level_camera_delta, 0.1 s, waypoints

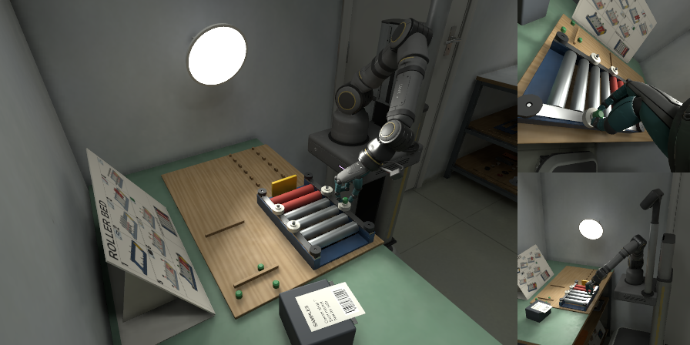R 221 562 698, 0 100 0, -100 0 3, 7, tips 13 25 104, 13 52 106, 6 37 53. Base. Camera 647, -2 55 83, 100 4 0

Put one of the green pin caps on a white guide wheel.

R504483500500500500505t500496500i500504500m500500501 B500500500
